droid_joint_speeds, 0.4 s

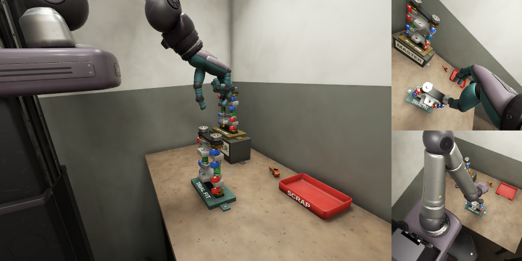R joints -6 33 -31 142 -43 -38 27, 381 -76 293, 1 -3 -100, 100 3 1, 44, tips 15 17 124, 24 76 125, 7 76 125, -10 40 66, -21 39 60. Torso joints 902. Base. Camera 165 -512 372, 33 89 -30, 93 -36 -6

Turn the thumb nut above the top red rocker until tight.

[0.43, 0.20, -0.18, 0.02, -0.64, -0.46, -0.27, 0.53, 0.000, 0.000, 0.000, 0.000, 0.000, 0.000, 0.000, 0.000, 0.000, 0.000, 0.000, 0.000, 0.000, 0.000, 0.000, 0.000, 0.000, 0.000, 0.000]
